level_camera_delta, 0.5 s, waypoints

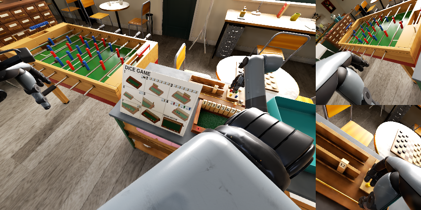R 472 510 495, -21 95 -24, 40 31 87, 34, tips 17 21 124, 26 72 124, 6 72 124, -13 40 67. L -363 269 244, 0 100 0, 56 0 -83, 96, tips 17 13 122, 29 -106 123, 6 -107 125, -18 -107 121. Base. Head -34 54. Camera 624, 0 81 59, 100 0 0

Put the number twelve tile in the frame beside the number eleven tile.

R448516585498495490501t500500500i500500500m500500500r500500499 L500500500500500500500 B500500500
